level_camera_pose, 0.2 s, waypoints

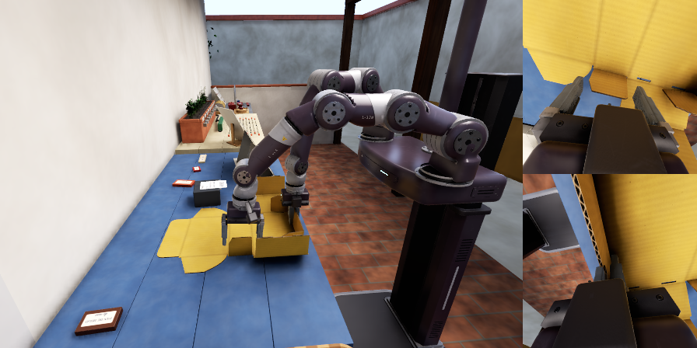R 112 542 838, -2 100 -1, -100 -2 -7, 7. L -67 497 662, -9 100 -1, 99 9 12, 94. Base. Camera 1344, -1 39 92, 100 1 0
R528635460498600499400498493007 L483624415491600499599509512094 B500500500

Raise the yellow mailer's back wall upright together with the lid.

R528637460499600500400499493005 L485629416490600499599510511094
